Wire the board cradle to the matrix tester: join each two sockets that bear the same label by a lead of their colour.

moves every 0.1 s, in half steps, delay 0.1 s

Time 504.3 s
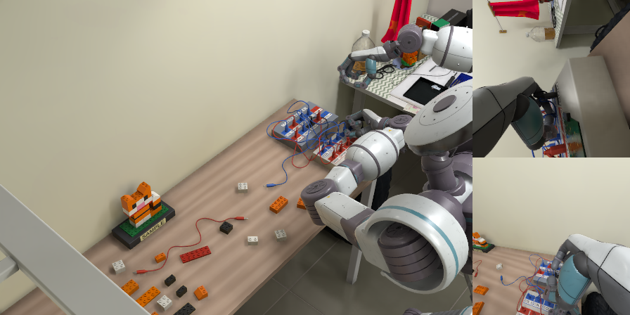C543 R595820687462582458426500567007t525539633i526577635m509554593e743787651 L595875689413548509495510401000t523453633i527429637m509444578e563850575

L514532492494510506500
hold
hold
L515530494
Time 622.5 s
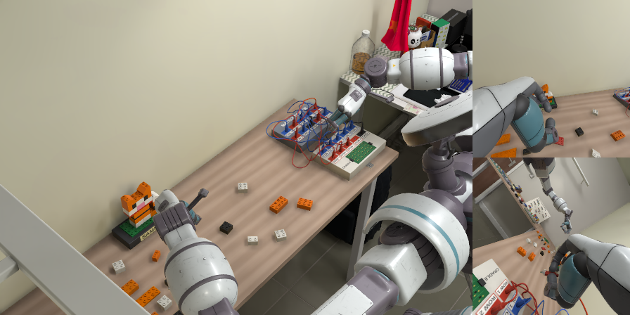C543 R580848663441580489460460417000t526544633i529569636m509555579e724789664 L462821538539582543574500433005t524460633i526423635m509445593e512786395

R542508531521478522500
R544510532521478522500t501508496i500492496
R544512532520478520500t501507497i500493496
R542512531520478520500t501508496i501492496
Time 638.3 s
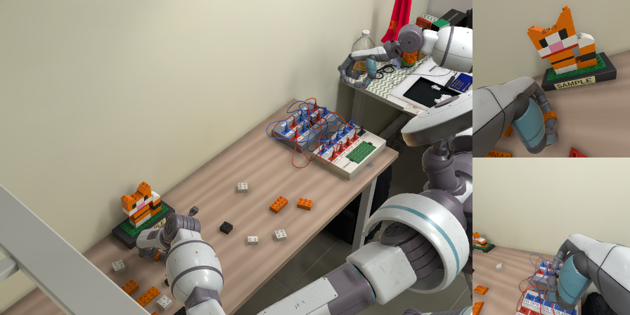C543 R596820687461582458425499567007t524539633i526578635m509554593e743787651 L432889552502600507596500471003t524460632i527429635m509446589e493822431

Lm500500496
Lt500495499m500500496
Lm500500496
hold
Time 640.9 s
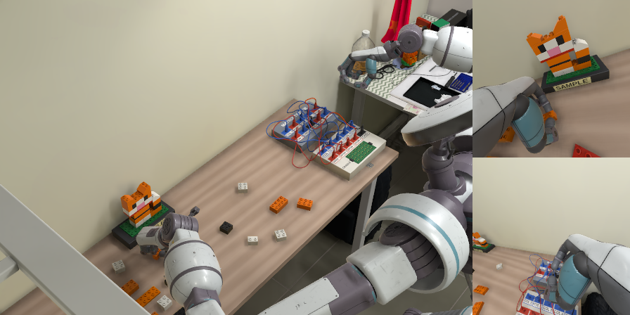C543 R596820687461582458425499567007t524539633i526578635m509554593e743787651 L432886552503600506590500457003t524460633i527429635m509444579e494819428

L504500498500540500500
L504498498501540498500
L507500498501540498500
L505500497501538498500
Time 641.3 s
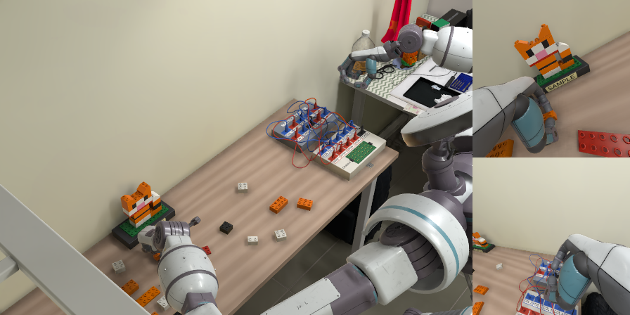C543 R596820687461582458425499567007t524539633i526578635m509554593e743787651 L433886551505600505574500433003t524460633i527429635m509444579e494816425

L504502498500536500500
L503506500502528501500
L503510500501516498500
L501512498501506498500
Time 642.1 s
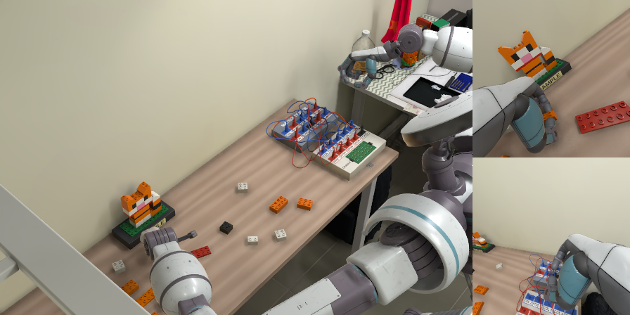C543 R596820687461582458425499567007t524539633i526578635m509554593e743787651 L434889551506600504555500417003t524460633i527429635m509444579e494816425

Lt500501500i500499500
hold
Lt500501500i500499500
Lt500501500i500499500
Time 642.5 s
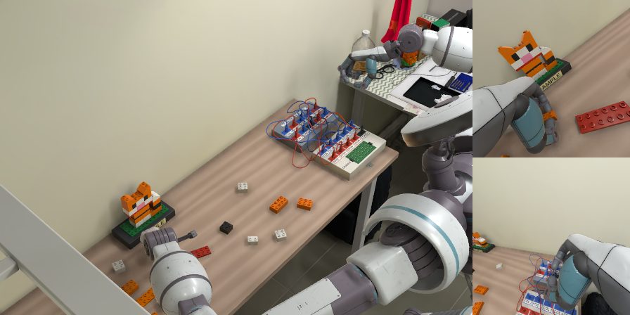C543 R596820687461582458425499567007t524539633i526578635m509554593e743787651 L434889551506600504556500417005t524461633i527427636m509444579e494816425

Lt500503500i500497500
Lt500507500i499491499m500501504
Lt500505500m500502508
Lt500502500i499495500m500502509
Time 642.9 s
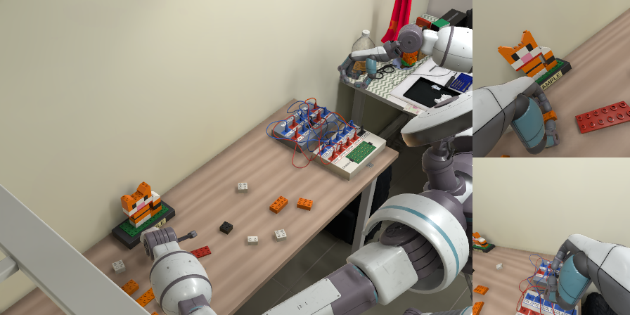C543 R596820687461582458425499567007t524539633i526578635m509554593e743787651 L434889551506600504556500417014t524467633i526419635m509445583e494816425

Lt500498500m500500507
Lm500500506
hold
hold
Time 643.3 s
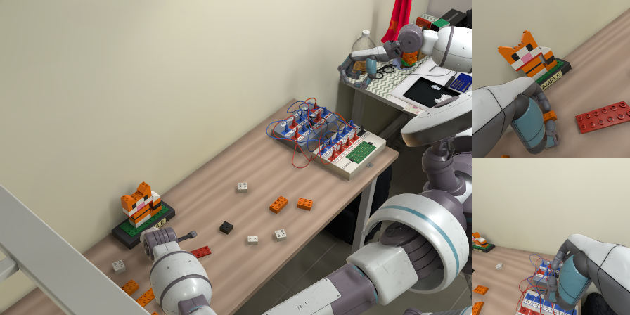C543 R596820687461582458425499567007t524539633i526578635m509554593e743787651 L434889551506600504556500417013t524465633i526418635m509446592e494816425

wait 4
L500498500
L500492500
L500482500
L500474500
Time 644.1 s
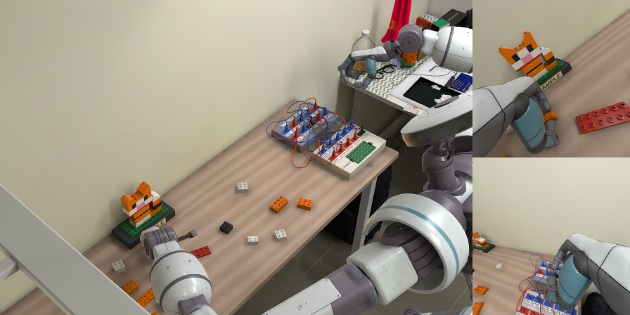C543 R596821687461582458425499567007t524539633i526578635m509554593e743787651 L434887551506600504556500417012t524465633i526418635m509446592e494815425

L500466500
L500460500
L500448500
L501440498e498474493
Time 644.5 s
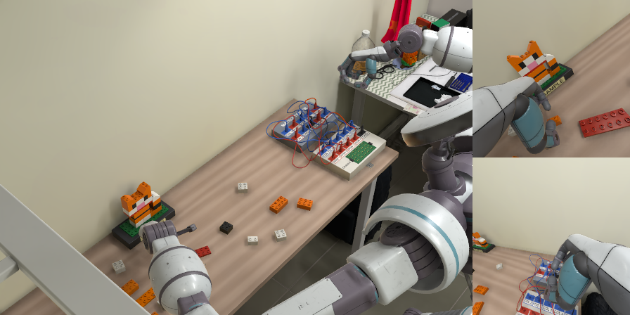C543 R596821687461582458425499567007t524539633i526578635m509554593e743788651 L434879551506600504556501417012t524465633i526418635m509446592e494813424

L502430497502498497500
L504420495506496492500
L509410492511494486500
L516402490515492481500
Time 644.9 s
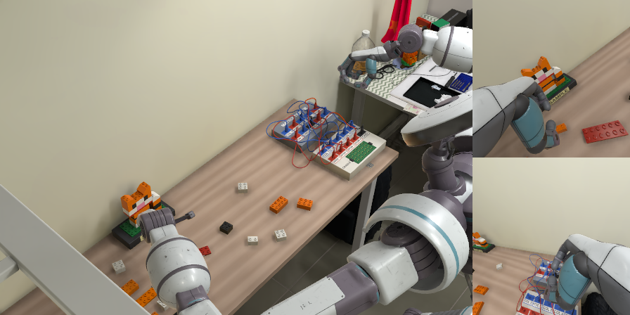C543 R596821687461582458425499567007t524539633i526578635m509554593e743787651 L436862550511599509558501419012t524465633i526418635m509446592e494807421

L522400484516488480500
L530404481516488480500
L543412475517488478500
L551414471520488478500
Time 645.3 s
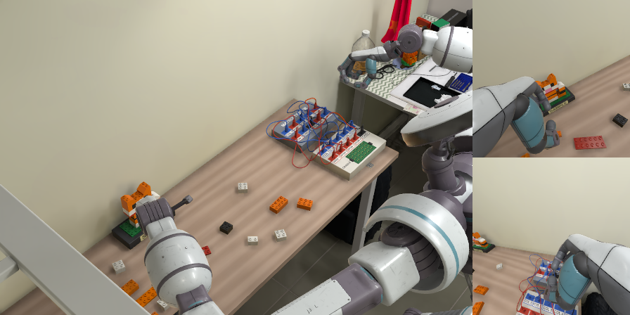C543 R596821687461582457425499567007t524539633i526578635m509554593e743787651 L443842547523595522565502424012t524465633i526418635m509446592e498801413

L559422467520488478500
L563432465517488478500
L562440467516490480500
L553450471515490481500
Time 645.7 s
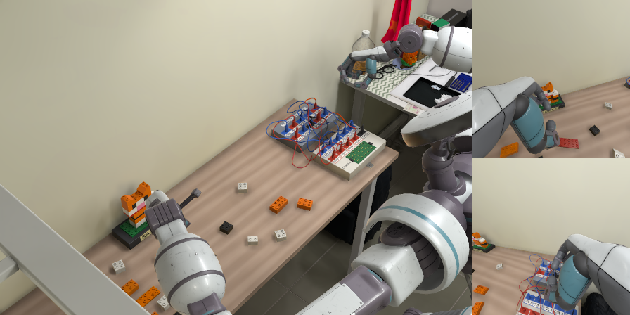C543 R596820687461582457425499567007t524539633i526578635m509554593e743787651 L456826541534587537572501431012t524465633i526418635m509446592e507791400

L537464478511494486500
L523480487507496491500
L509492495
hold
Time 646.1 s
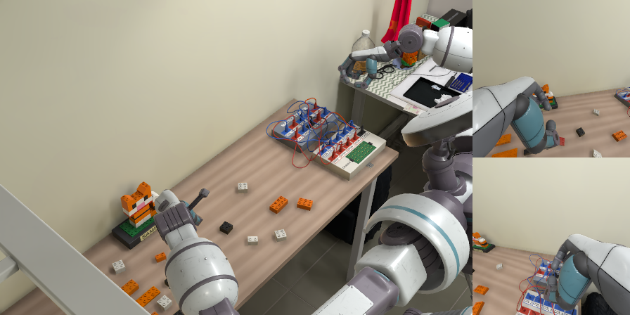C543 R596820687461582458425499567007t524539633i526578635m509554593e743787651 L462821538538582543575500434012t524465633i526418635m509446592e512786394

L499500502
hold
hold
hold
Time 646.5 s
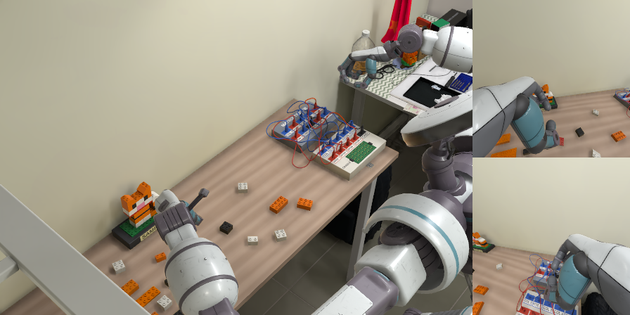C543 R596820687461582458425499567007t524539633i526578635m509554593e743787651 L462821538538582543575500433012t524465633i526418635m509446592e512786395

hold
hold
hold
hold
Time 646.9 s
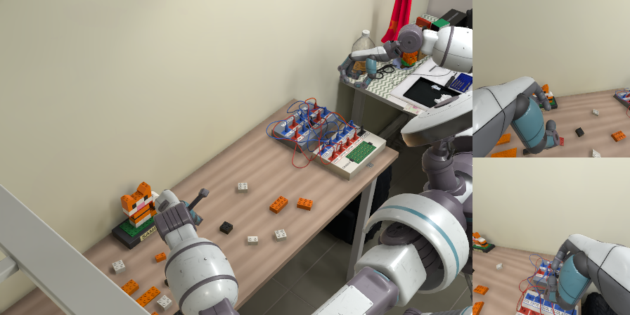C543 R596820687461582458425499567007t524539633i526578635m509554593e743787651 L461821538538582543575500433012t524465633i526418635m509446592e512786395

hold
hold
hold
hold
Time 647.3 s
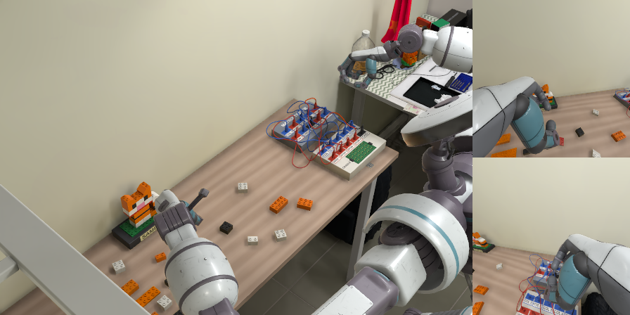C543 R596820687461582458425499567007t524539633i526578635m509554593e743787651 L461821538538582543575500433012t524465633i526418635m509446592e512786395

done
